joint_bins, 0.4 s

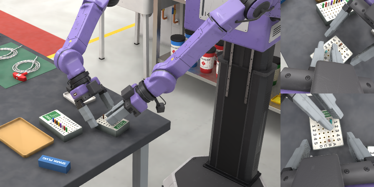R joints 93 25 53 54 142 69 67, 627 -121 877, -4 64 -76, 100 7 0, 87. L joints 114 -7 28 79 -36 9 -3, 638 -74 899, 54 -54 -64, -71 -71 0, 18. Torso joints 760. Camera 1520 756 1702, -67 -54 -51, -64 77 1

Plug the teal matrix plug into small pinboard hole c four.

127 127 128 127 128 128 128 236 128 128 128 127 128 128 128 48 128
